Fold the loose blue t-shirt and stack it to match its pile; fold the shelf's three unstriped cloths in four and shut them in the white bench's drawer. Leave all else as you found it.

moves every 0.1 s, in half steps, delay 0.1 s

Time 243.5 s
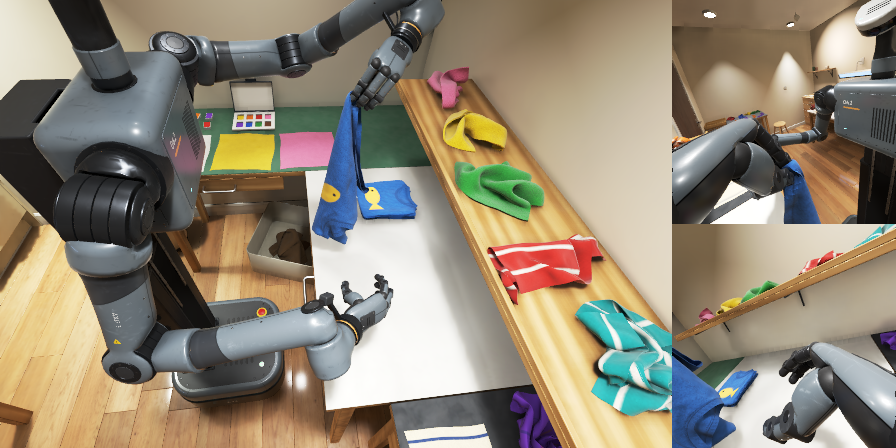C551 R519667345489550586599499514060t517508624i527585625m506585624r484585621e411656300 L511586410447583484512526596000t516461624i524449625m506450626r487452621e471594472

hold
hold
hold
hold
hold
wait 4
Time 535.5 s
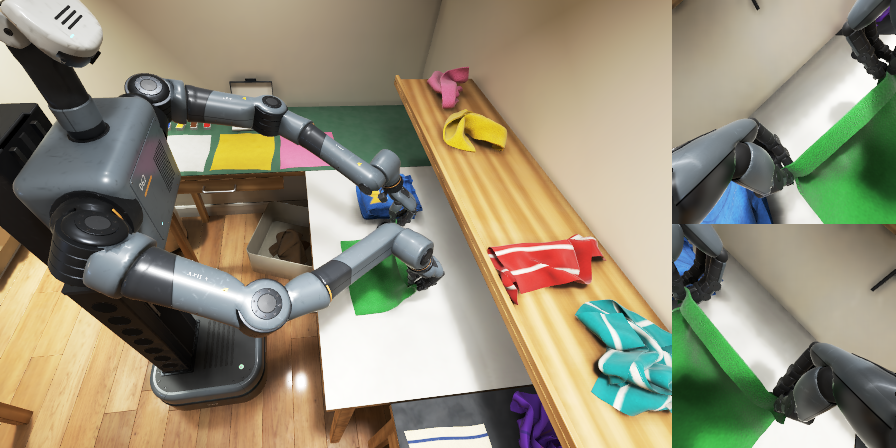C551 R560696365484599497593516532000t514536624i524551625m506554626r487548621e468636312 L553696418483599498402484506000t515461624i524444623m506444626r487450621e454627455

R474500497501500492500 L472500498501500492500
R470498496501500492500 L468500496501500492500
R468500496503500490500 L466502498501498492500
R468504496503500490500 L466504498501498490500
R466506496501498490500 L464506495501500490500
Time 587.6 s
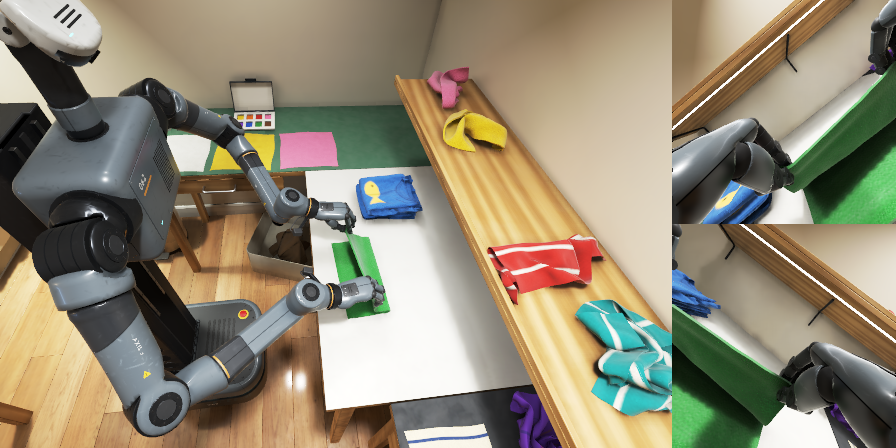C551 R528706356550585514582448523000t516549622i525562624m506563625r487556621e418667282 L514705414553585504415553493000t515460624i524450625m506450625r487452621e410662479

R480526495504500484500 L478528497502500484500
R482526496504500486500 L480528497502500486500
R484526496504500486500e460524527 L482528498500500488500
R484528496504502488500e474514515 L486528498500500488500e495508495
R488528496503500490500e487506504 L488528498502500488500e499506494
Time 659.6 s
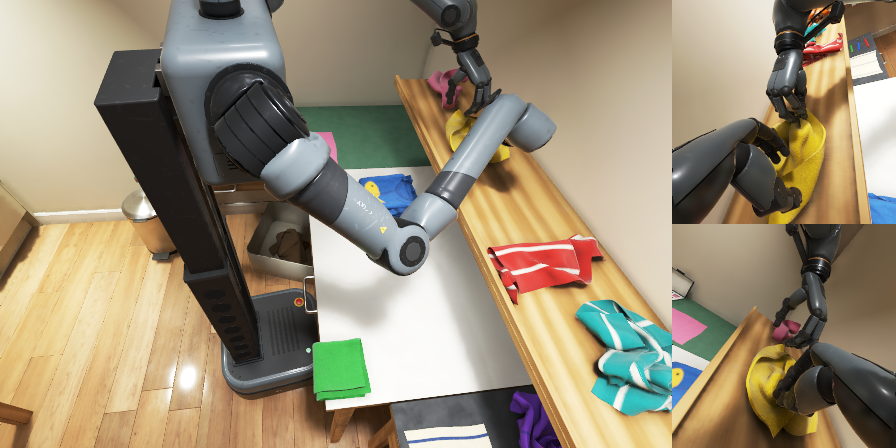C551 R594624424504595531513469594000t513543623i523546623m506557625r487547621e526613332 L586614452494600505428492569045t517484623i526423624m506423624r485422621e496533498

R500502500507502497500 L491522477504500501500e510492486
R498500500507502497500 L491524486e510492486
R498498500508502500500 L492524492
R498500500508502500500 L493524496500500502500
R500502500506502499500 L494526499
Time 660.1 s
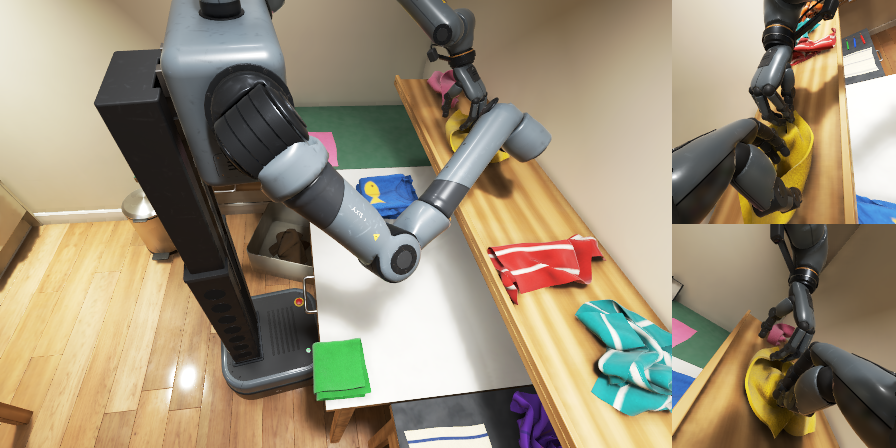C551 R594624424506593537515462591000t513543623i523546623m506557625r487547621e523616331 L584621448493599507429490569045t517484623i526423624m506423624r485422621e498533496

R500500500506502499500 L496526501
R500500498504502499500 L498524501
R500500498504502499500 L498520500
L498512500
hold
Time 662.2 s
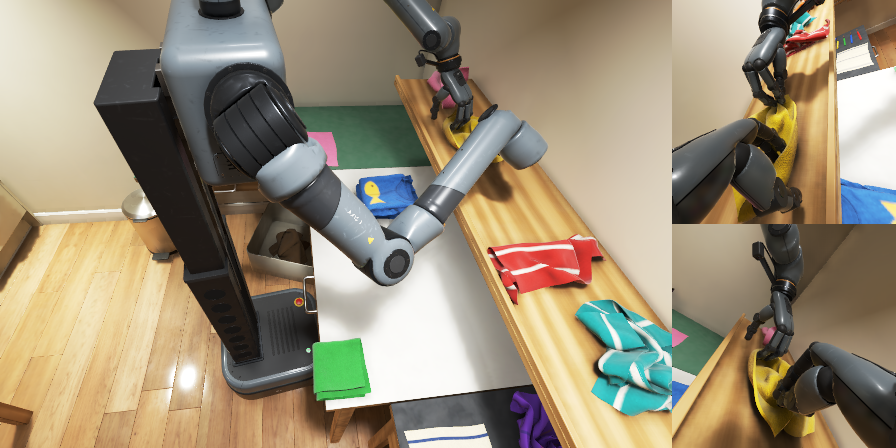C551 R594624424507590542517457589000t513543623i523546623m506557625r487547621e521617331 L580626457492599507429490569045t517484623i526423624m506423624r485422621e494535500

L505492515
L505492515
L505494515
L507494514
L507494512
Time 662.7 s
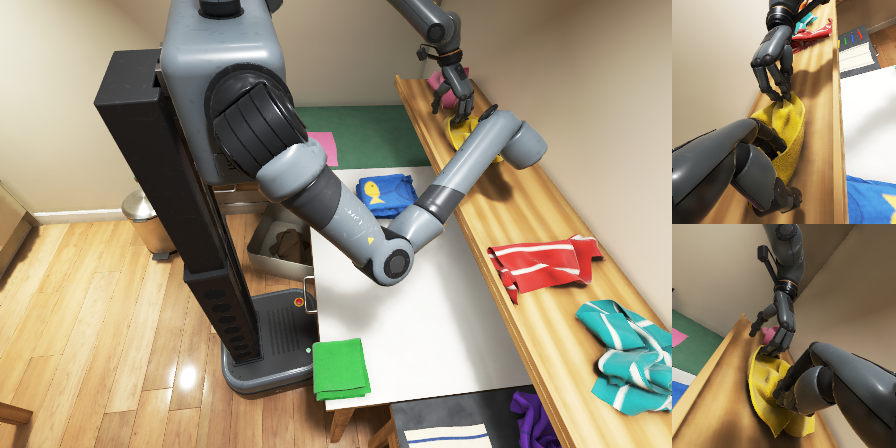C551 R594624424507590542517457589000t513543623i523546623m506557625r487547621e521617331 L582624461492599507429490569045t517484623i526423624m506423624r485422621e493536502

L508496510
L510496511
L510496511
L508496508
L507496506
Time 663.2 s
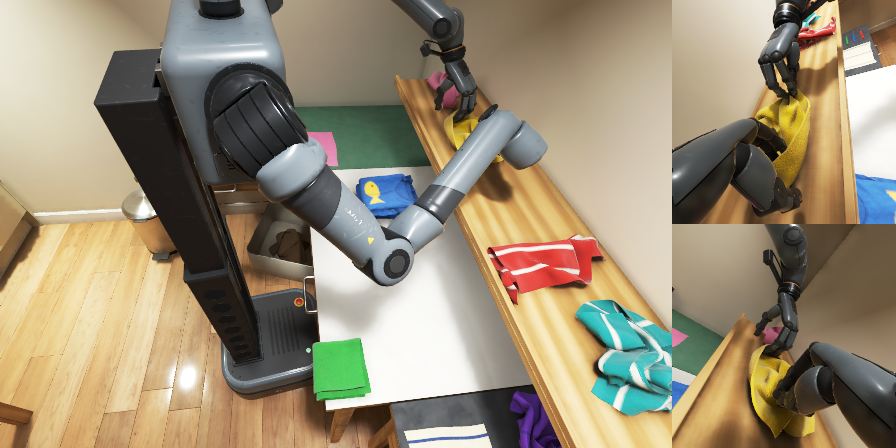C551 R594624424507590542517457589000t513543623i523546623m506557625r487547621e521617331 L584623464492599507429490569045t517484623i526423624m506423624r485422621e493537502

L505496503
L503498503
hold
hold
L502502500500500498500
L505504503
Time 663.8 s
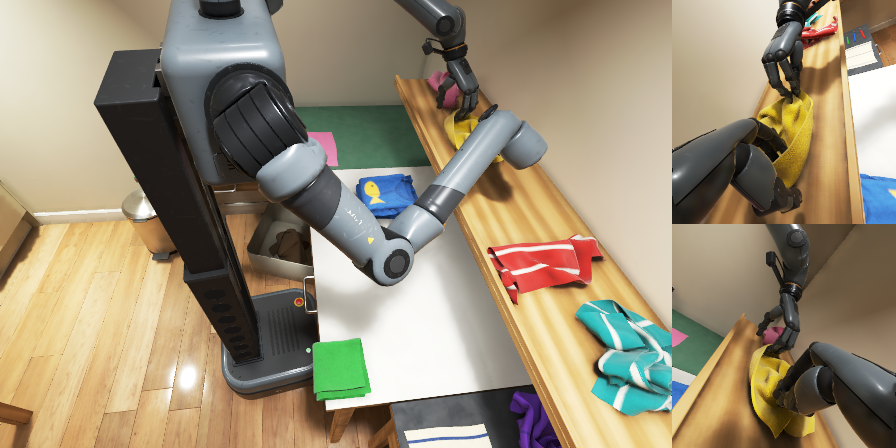C551 R594624424507590542517457589000t513543623i523546623m506557625r487547621e521617331 L585623464492599507429490569045t517484623i526423624m506423624r485422621e494538502

L507506504499500498500
L507506504497500497500
L507504504
L507504504499500498500
hold
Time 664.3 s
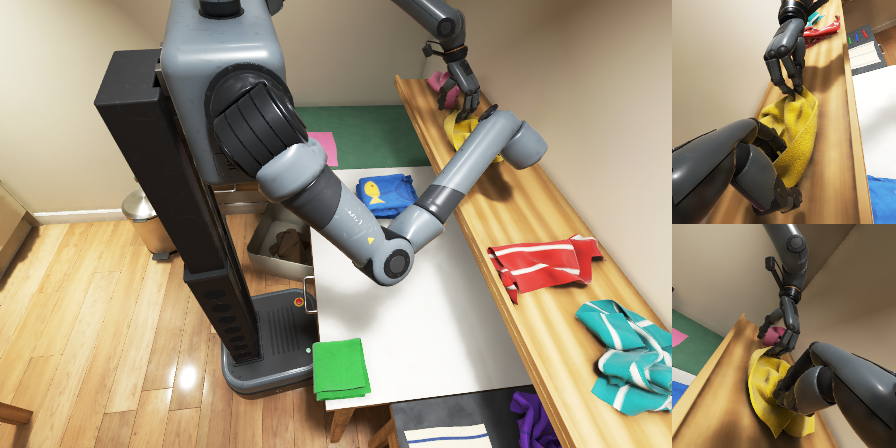C551 R594624424507590542517457589000t513543623i523546623m506557625r487547621e521617331 L587624465495600506429492570045t517484623i526423624m506423624r485422621e494540502

hold
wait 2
Lt500497500i500502500m500502500r500503500
Lt500495500i500504500m500505500r500505500
Li500504500r500505500
Lt500496500i500504500m500505500r500505500
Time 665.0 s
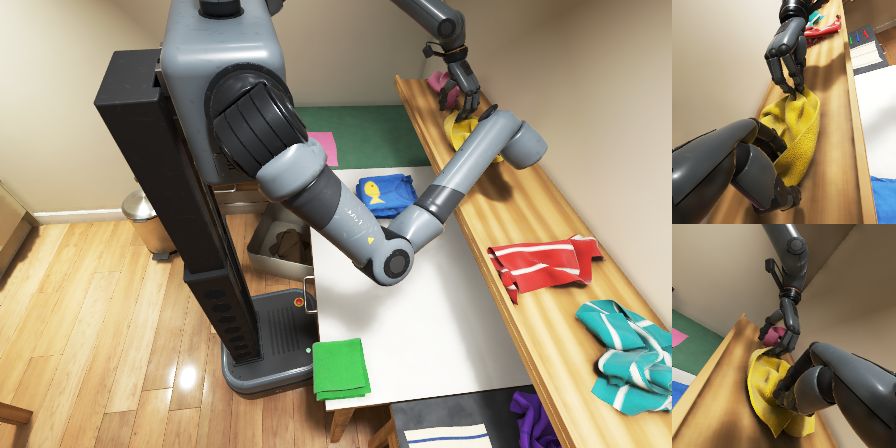C551 R594624424507590542517457589000t513543623i523546623m506557625r487547621e521617331 L587624466495600505429493570037t517480623i526426624m506427624r485426621e494540502

Lt500496500i500504500m500505500r500506500
Li500504500m500505500r500505500
Lt500497500i500504500m500505500r500506500
Lt500497500i500504500m500505500r500506500
Lt500496500i500504500m500505500r501506500
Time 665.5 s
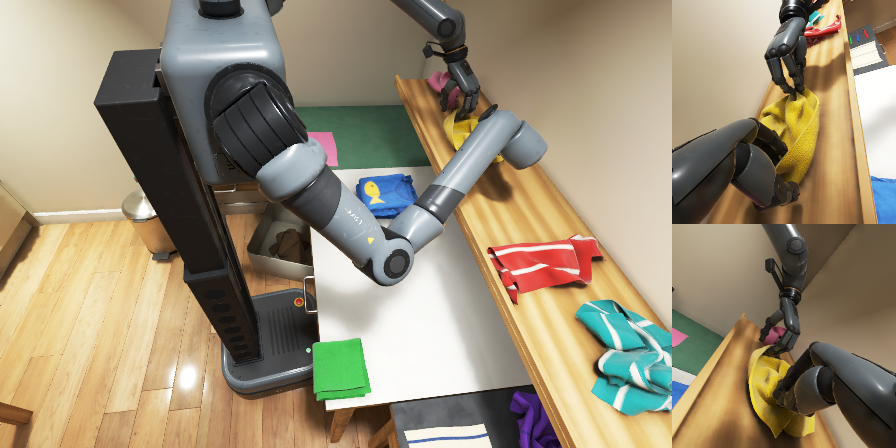C551 R594624424507590542517457589000t513543623i523546623m506557625r487547621e521617331 L587624466495600505429493570026t517476623i525432624m506434624r486435621e494540502

Li500504500m500505500r501506500
Lt500496500i500504500m500505500r501506500
Lt500496500i500504500m500505500r501506500
Lt500496500i500504500m500505500r501506500
Lt499496500i500504500m500505500r501506500
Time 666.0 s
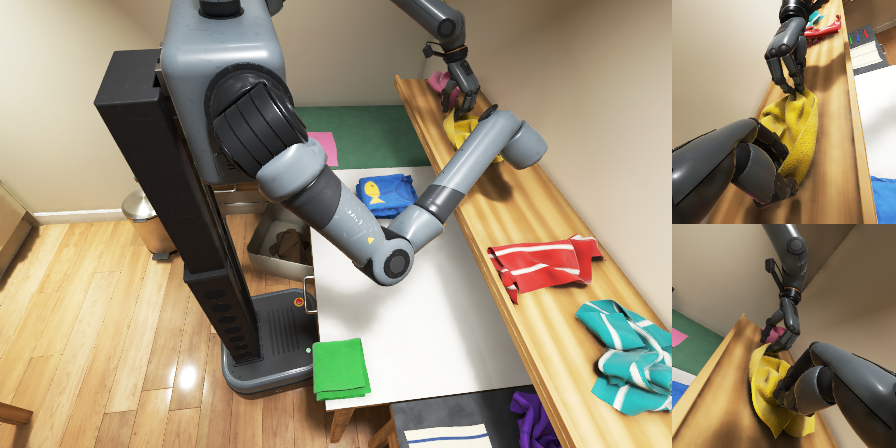C551 R594624424507590542517457589000t513543623i523546623m506557625r487547621e521617331 L587624466495600505429493570014t517470623i525438624m506441625r487444621e494540502

Lt499496500i500504500m500505500r501506499
Lt500496500i500504500m500505500r501506499
Lt500495500i500504500m500505500r500505500
Lt500495500i500505500m500505500
Lt500495500i500505500m500505500
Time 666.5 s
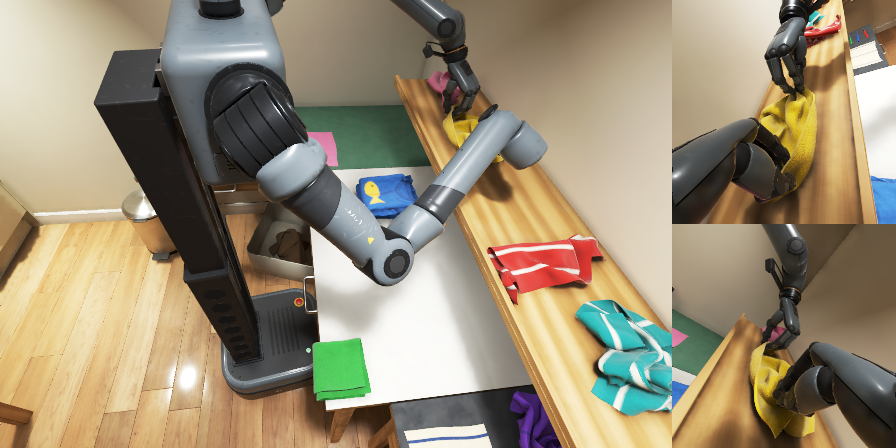C551 R594624424507590542517457589000t513543623i523546623m506557625r487547621e521617331 L587624466495600505429493570003t517465624i524443625m506448625r487452621e494540502

Lt500494500i500505500
Lt500492500i499506500m500504499
Lt501497499i499507499
Lt501493498i500504499
Lt501488497i500506498m500506497
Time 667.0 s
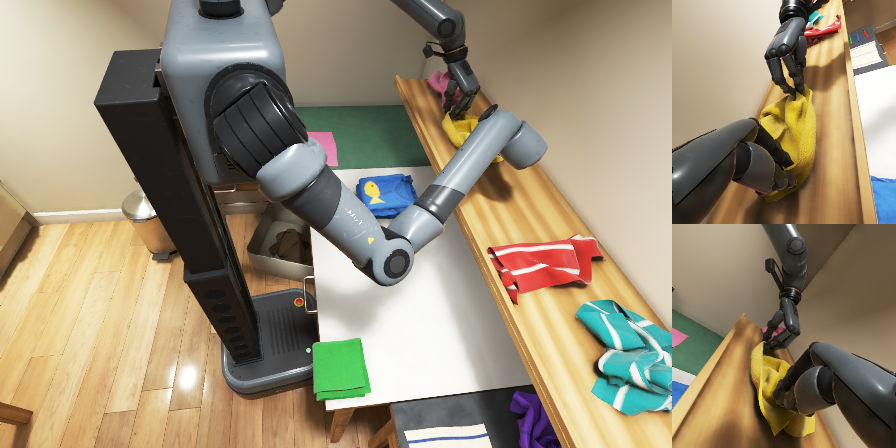C551 R594624424507590542517457589000t513543623i523546623m506557625r487547621e521617331 L587624466495600505429493570001t516466625i524448625m506449626r487453621e494540502

Lt501487497
Lt502477493i499508497m500508496
Lt505464484i499517492m500512493
Lt507454476i498523488m500515491
hold
hold
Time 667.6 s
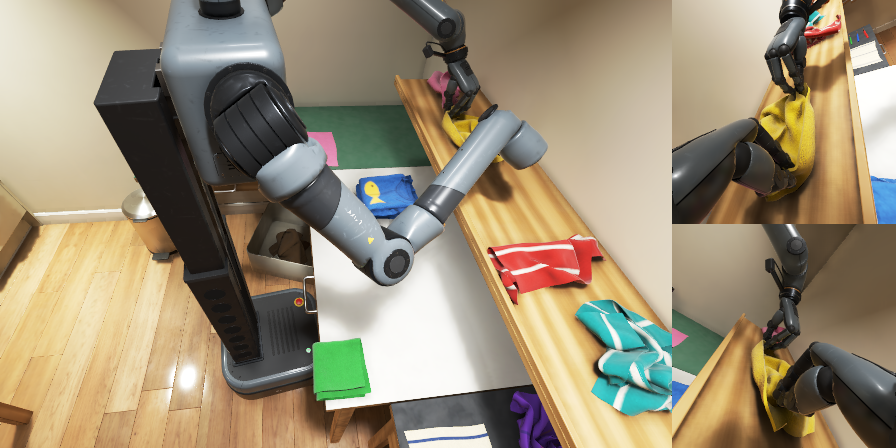C551 R594624424507590542517457589000t513543623i523546623m506557625r487547621e521617331 L587624466495600505429493570000t516463625i524449625m506449626r487453621e494540502

Lt507457477
hold
hold
hold
R498492500 L498492500497500497500
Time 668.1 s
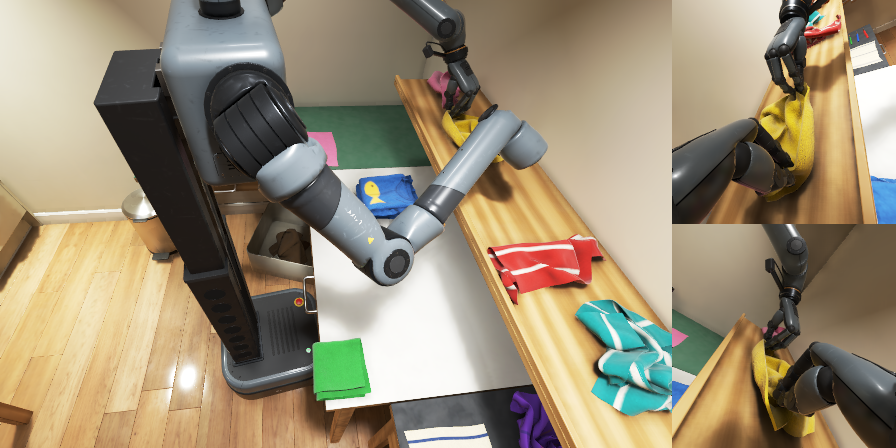C551 R594624424507590542517457589000t513543623i523546623m506557625r487547621e521617331 L587624466495600505429493570000t516462625i524448625m506448627r487453621e494540502

R498484500500502500500 L498484501495498497500
R498480500500504500500 L498478501495496497500
R496478499500506500500 L496476501495496495500e486484505
R496474499500506498500 L496474501495496495500
R497472497500506498500 L496474499495496495500
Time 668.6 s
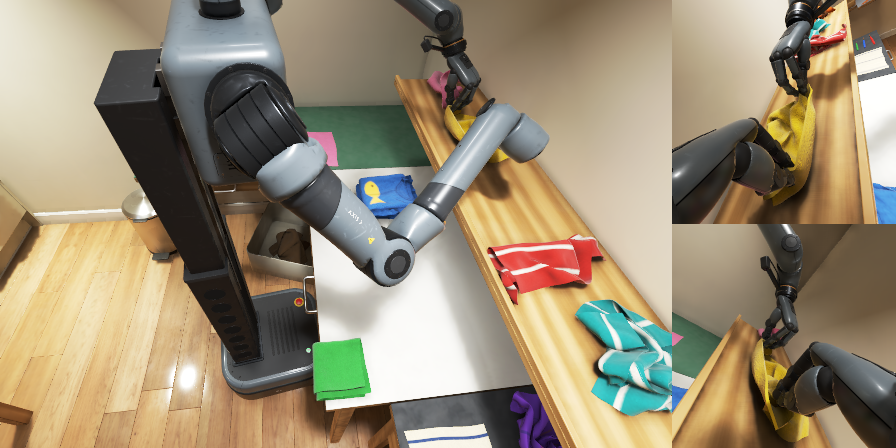C551 R593618424510590542520457588000t513543623i523546623m506557625r487547621e521617330 L587619466499600500426499568000t516462625i524448625m506448627r487453621e491538504

R495470497500506500500 L496472499493496494500
R495470497498508500500 L494470501494496492500
R494468499500508500500 L493468503494494492500
R492466498500508500500 L494468501493494494500
R493466496500508500500 L492468498495494495500
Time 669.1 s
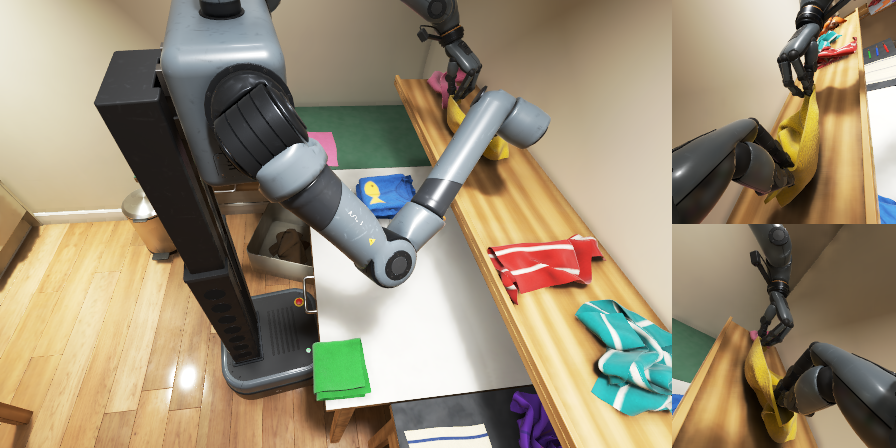C551 R592610423513591540526458587000t513543623i523546623m506557625r487547621e522616330 L586610466506600495423508564000t516462625i524448625m506448627r487453621e484535507

R493466496500508500500 L492468498496494493500
R491468494500508500500 L490466498495492495500
R489468495500506500500 L490468498495492495500e477478503
R487468495500506500500 L488468497495494495500
R487468495500508500500 L487470495495494495500
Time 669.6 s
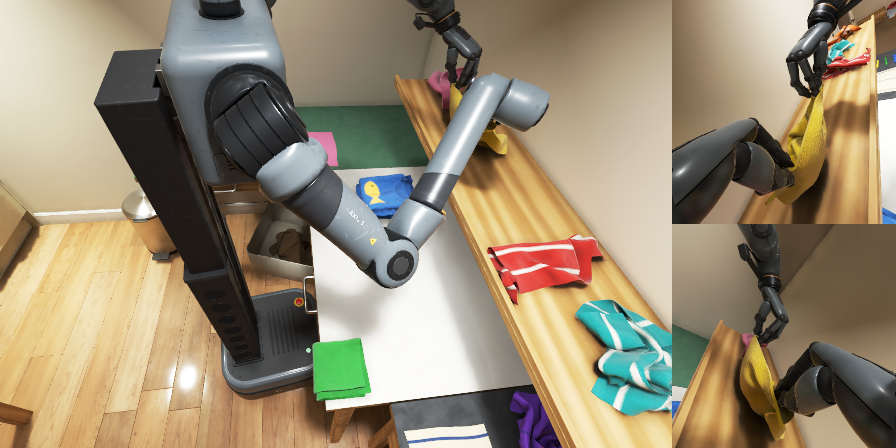C551 R590601422516591540532457585000t513544623i523546623m506557625r487547621e522615329 L583601465512599491420515558000t516462625i524448625m506448627r487453621e478530509

R489468495500508500500 L488470497497492495500
R489470495500506500500 L488472497497494495500
R487472493500506500500 L489472495497494495500
R487474493500506500500 L489474495497494495500
R489476495500506500500 L489476495497496495500
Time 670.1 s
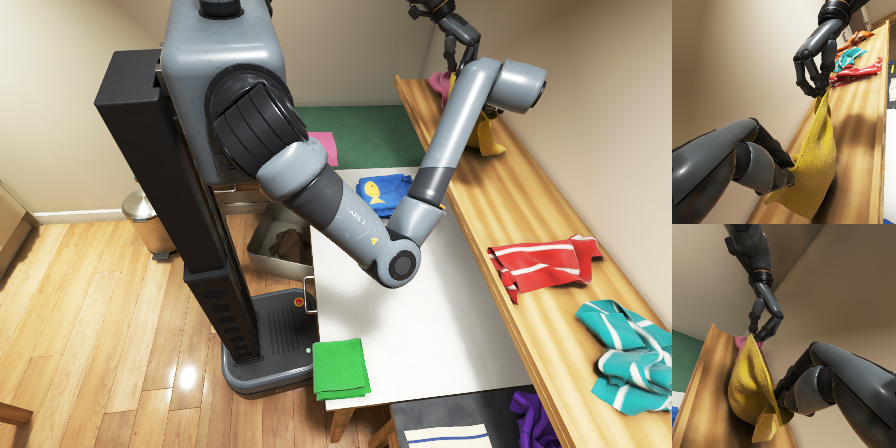C551 R587593420518591538538457582000t513544623i523546623m506557625r487547621e523615329 L580593464518598489417521552000t516462625i524448625m506448627r487453621e471526510

R489478495500506500500 L489480495497496497500
R489482495 L489482495497496497500e484486498
R490484498500502500500 L490486498497496497500
L496490499
R498498500500502500500
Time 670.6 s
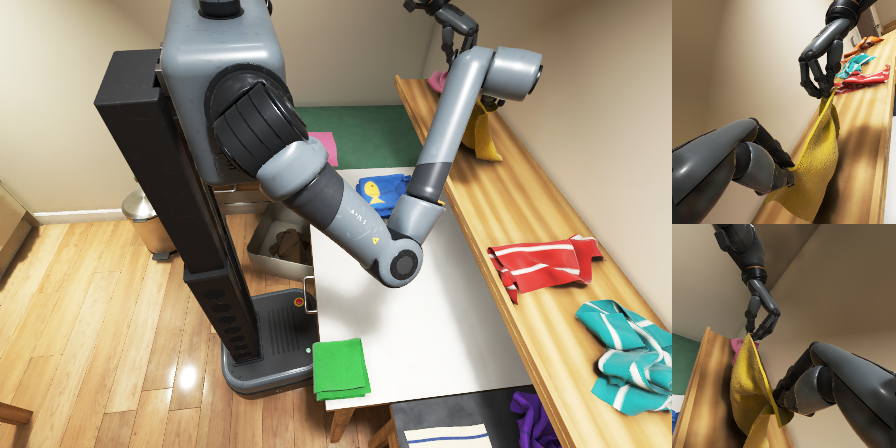C551 R584588419519590538541457581000t513544623i523546623m506557625r487547621e524614329 L578589463521597487416525549000t515462625i524448625m506448627r487453621e467524510

hold
hold
hold
hold
hold
R501490496 L497490495500498498500
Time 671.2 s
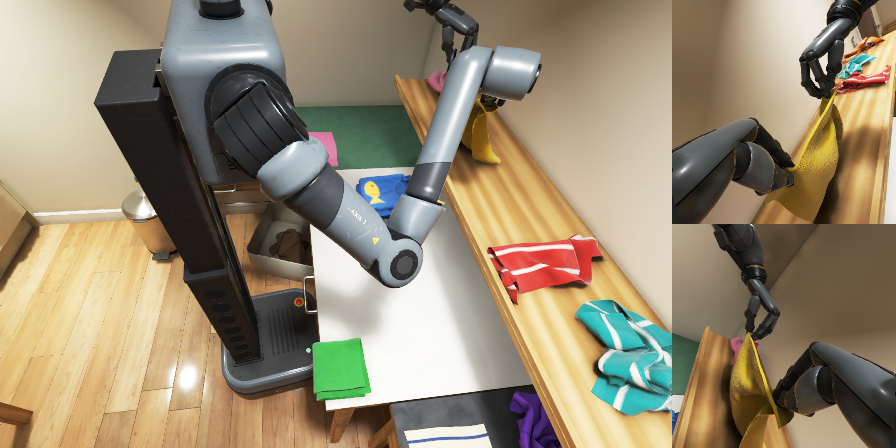C551 R584588419520590538541457581000t513544623i523546623m506557625r487547621e524614329 L578589463521597487416524549000t515462625i524448625m506448627r487453621e467524510

R501480494500502500500 L497480493499496496500
R499474494500504500500 L496474491497496495500
R498472491500504500500 L494472490497494495500
R498468489500504500500 L493470488497494495500
R499466487500506500500 L493468486497494493500e484504507
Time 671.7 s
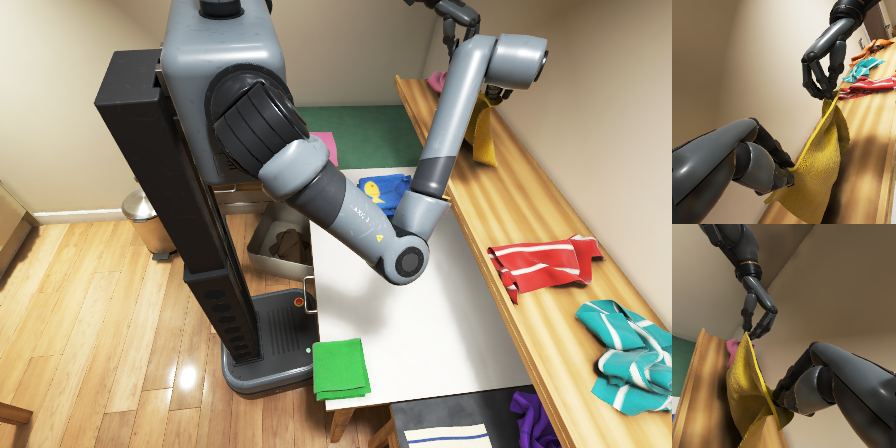C551 R584581417521590537544457579000t513544623i523546623m506557625r487547621e527611329 L577582460525596486415529545000t515462625i524448625m506448627r487453621e463522510

R497468487500506502500 L492468484497492493500
R497466487500506502500 L490468483497492493500
R498466483500506500500 L488468481497494493500
R496468481 L489470479497492495500
R494470480500504500500e510490502 L487472476497492495500
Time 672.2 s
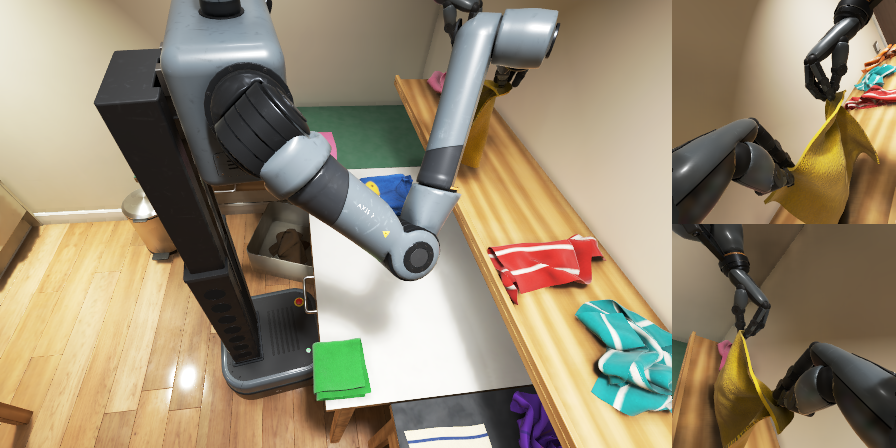C551 R584572413522591536548458577000t513544623i523546623m506557625r487547621e530607328 L575573456532594487414535538000t515462625i524448625m506447627r487453621e459523511

R493470478 L486474474497492495500
R491472477 L481476475497492495500
R490474475498502500500 L481476475499492496500
R488476474 L481480475499494496500
R486478474500502500500 L480480473499494496500
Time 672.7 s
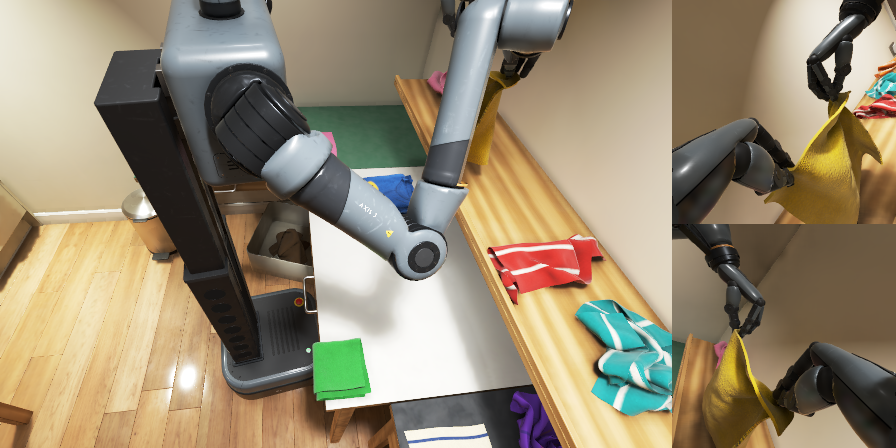C551 R581565406523591535550458576000t513544623i523546623m506557625r487547621e531605327 L570567449537592488413539531000t515462625i524448625m506447627r487453621e456524512

R485482476 L481484475499494496500
R487484476500502500500 L483486475499494496500
R489486479 L484490480499496498500
R492490484 L486492482499496498500
R494494490 L492494490
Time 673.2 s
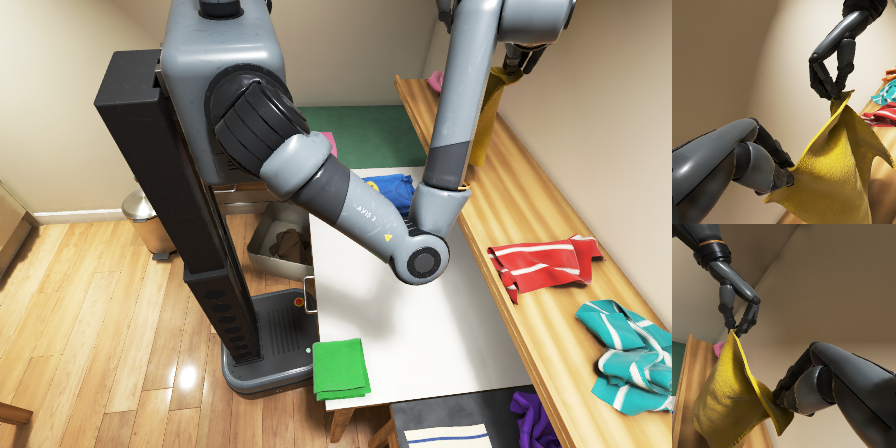C551 R578561400524591535550458575000t513544623i523546623m506557625r487547621e531604325 L566563442541590489413543526000t515462624i524448625m506447627r487453621e455525513

hold
hold
hold
hold
hold
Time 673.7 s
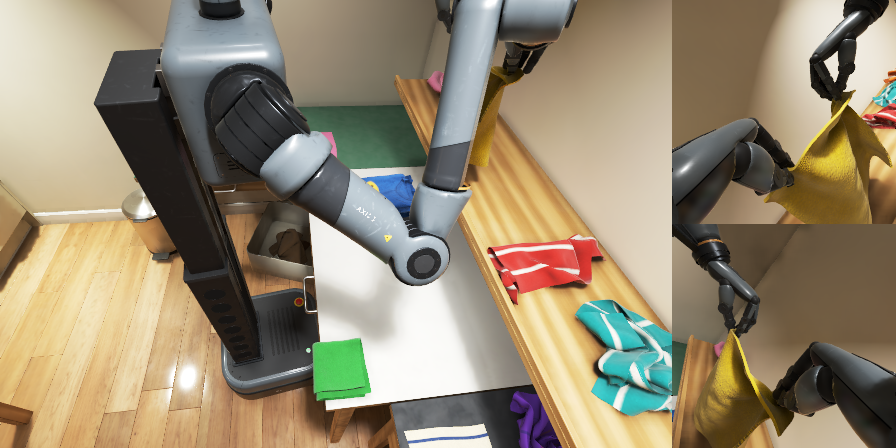C551 R578561400523591535550458575000t513544623i523546623m506557625r487547621e531604324 L566563442541590489413543525000t515462624i524448625m506447627r487453621e455525513

hold
B497500500
B487500500
B475500500
B471500500
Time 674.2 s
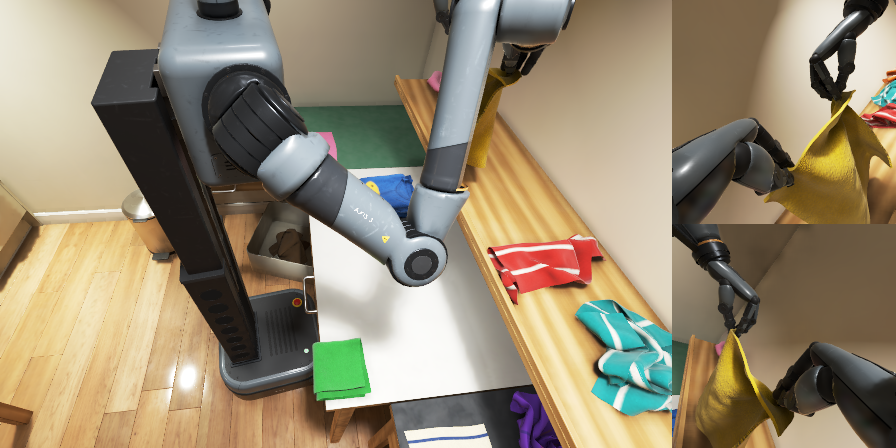C551 R575562399523591535551459575000t513544623i523546623m506557625r487547621e526604323 L563564441540591489413542525000t515462624i524448625m506447627r487453621e450525511

B477500500
B488500500
R512504503 B489500498
B479500494
B466500491
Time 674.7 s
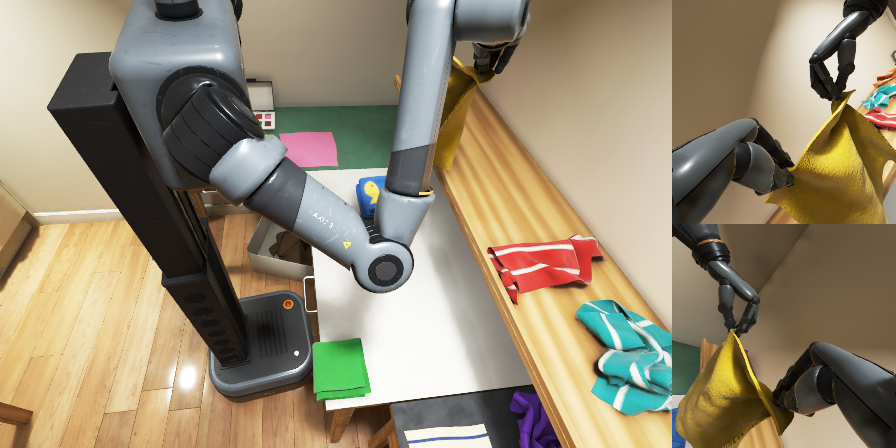C551 R564561395523591534551458575000t513544623i523546623m506557625r487547621e515604320 L552564438541591488413542526000t515462624i524448625m506447627r487453621e440525509

B455501488
B446501486
R451486488501502496500 B440501486
B438501487
B439501486
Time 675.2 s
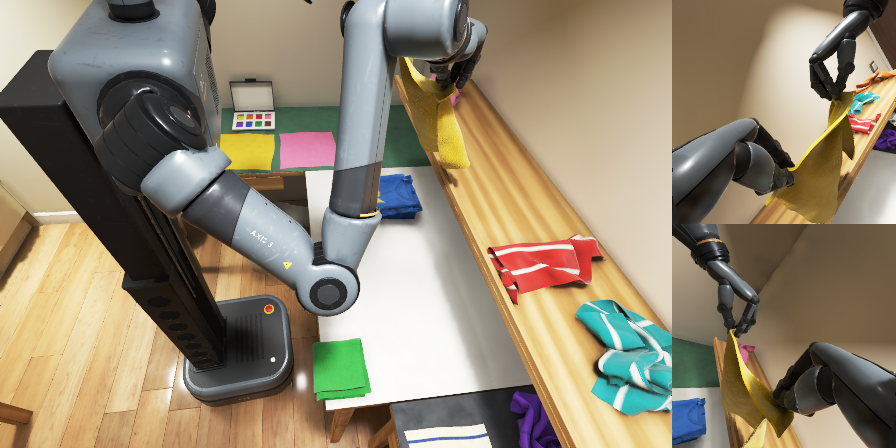C551 R534561381526591533555458572000t513544623i523546623m506557625r487547621e482604309 L524563424540590486415543531000t515462624i524448625m506447627r487453621e414526502

B444501487
B452500489
B462500492
B474500493
B487500496
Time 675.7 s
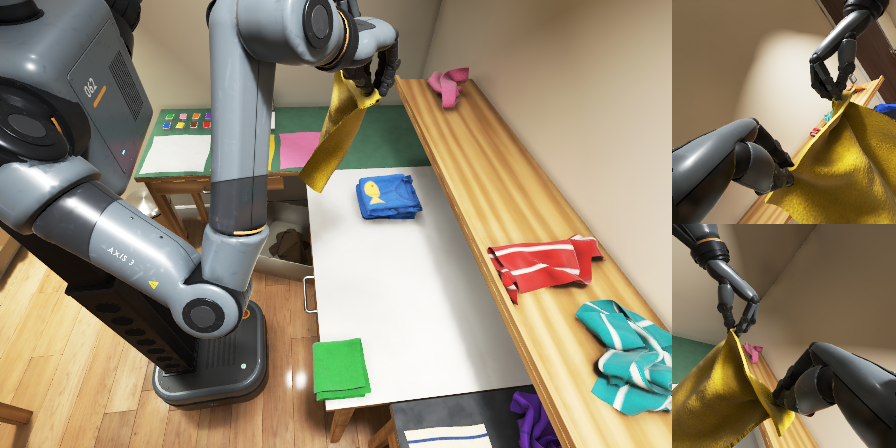C551 R510561372527591532558458570000t513544623i523546623m506557625r487547621e456604302 L503563416540591485416542534000t515462624i524448625m506447627r487453621e398525496

hold
hold
hold
hold
hold
